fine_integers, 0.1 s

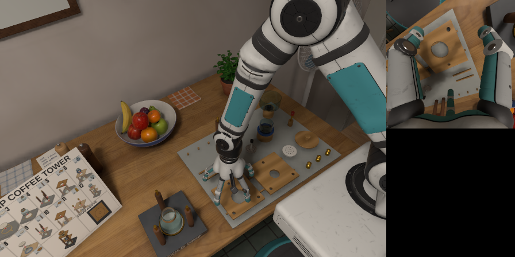R 391 174 130, 0 0 -100, 99 14 0, 157, tips 0 -86 147, 83 -27 147, 51 70 147, -51 70 147, -83 -27 147. Base. Camera -6 464 949, 62 -29 -73, -51 -85 -10
39148,17373,13023,-20527,-23714,25,15659,0,-8583,14697,8253,-2692,14681,5095,7017,14703,-5072,6988,14688,-8275,-2695,14679,0,0,0

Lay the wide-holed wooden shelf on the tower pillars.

39281,15561,10934,-21641,-22701,43,15810,0,-9483,14497,8891,-2862,14489,5490,7591,14509,-5536,7570,14494,-8887,-2875,14486,-2,2,2
